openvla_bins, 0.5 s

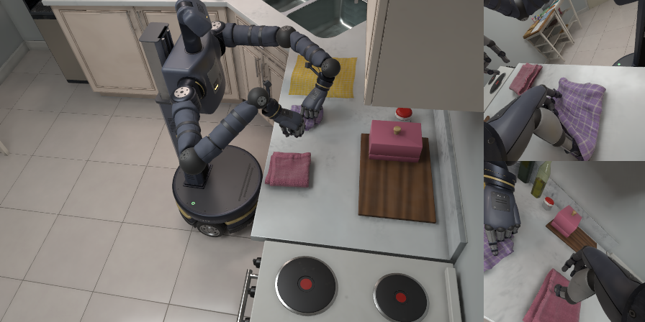R 190 -100 1558, 16 63 76, 98 0 -20, 17, tips 15 24 124, 15 69 125, 6 43 74, -9 40 66, -21 39 60. L 286 -189 1771, 15 61 78, 74 -59 32, 73, tips 15 13 123, 15 -108 123, 6 -44 75, -10 -40 66, -21 -39 60. Base. Camera 2196, -11 -63 -77

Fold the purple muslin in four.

128 128 128 128 128 128 46 128 128 128 128 128 128 128 128 128 128 128 128 128 128 128 130 127 129 127 127 129 187 128 128 128 129 130 129 128 128 128 128 128 128 128 128 128 128 128 128
